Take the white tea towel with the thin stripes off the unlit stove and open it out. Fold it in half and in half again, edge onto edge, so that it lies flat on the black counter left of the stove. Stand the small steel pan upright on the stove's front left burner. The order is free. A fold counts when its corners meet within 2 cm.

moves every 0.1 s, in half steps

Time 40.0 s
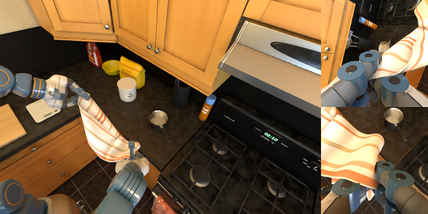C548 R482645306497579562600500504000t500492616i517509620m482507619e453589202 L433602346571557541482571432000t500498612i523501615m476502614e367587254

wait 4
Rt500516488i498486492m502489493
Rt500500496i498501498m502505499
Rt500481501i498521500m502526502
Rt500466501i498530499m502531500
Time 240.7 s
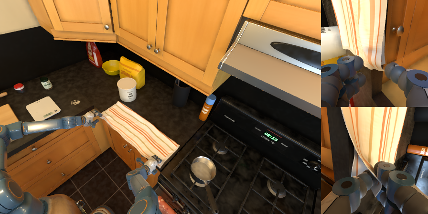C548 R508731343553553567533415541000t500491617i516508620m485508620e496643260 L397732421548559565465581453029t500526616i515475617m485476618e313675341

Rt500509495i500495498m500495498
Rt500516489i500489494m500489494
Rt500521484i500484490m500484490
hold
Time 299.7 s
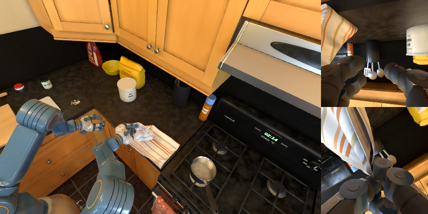C548 R471679370551526582438445556000t500503611i523501615m478493610e471618269 L417702392575538554442500581026t500525616i515476617m485476617e398614331

R471468529488486470500
R470468531488484470500
R469468534490486469500
R466470536492486468500
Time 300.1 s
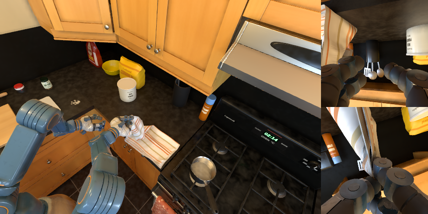C548 R465672377547521586422466552000t500503611i523501615m478493610e465617272 L417702392575538554442500581026t500525616i515476617m485476617e398614331

R466472536491486467500
R468474535491486467500
R469476532492488468500
R471478529492488473500
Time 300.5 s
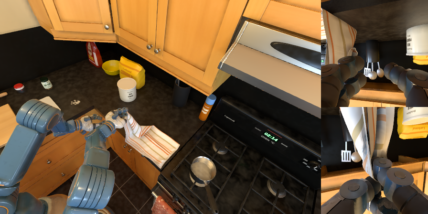C548 R457667385543516589411490545000t500503611i523501615m478492610e458616276 L417702392575538554442500581026t500525616i515476617m485476617e398614331

R478482523494490478500
R485488516497494484500e492504506
R492494506
hold
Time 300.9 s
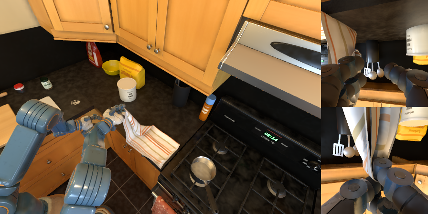C548 R455665388541514590409500542000t500504611i523501615m478492610e455616277 L417702392575538554442500581026t500525616i515476617m485476617e398615331

hold
hold
hold
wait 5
L513500500501508497500t500505500i500495500m500495500
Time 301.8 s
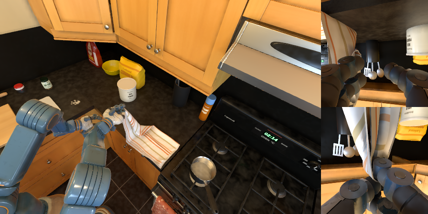C548 R455665388541514590409500542000t500504611i523501615m478492610e455616277 L417702392576537553442500582027t500525616i515476617m485476617e398614331

L528502504501518497500t500507500i500493500m500493500
L541502508501528497500m500493500
L553502509502534495500t500504500
L555502510502536495500
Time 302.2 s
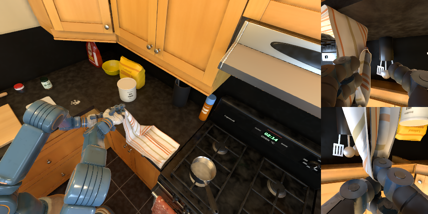C548 R455665388541514590409500542000t500504611i523501615m478492610e455616277 L427703394587534536462501592039t500532616i515470617m485470617e399619334

L557502509502536495500
L553500509502532495500
L545502506501528497500
L537504505501518497500e515528509
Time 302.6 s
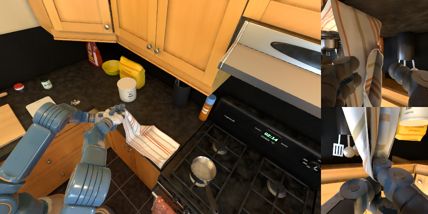C548 R455665388541514590409500542000t500504611i523501615m478492610e455616277 L438703396594531515484501599041t500532616i515469617m485469618e401627339

L530504504501508497500
L528506503502504499500
R500498500 L528508503
L528508503
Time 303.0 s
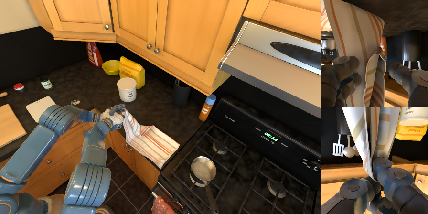C548 R455665388541514590409500542000t500504611i523501615m478492610e455616277 L445705396594531512487500599041t500532616i515469617m485469618e404630339

L528508503
L528508503
L526508504
L516504501
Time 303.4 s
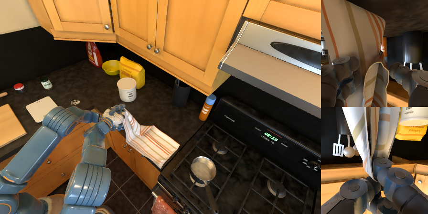C548 R455665388541514590409500542000t500504611i523501615m478492610e455616277 L451707397594531513487500599041t500532616i515469617m485469618e406633339

hold
hold
hold
Lm500501500
L501498502t500495500i500504500m500505500
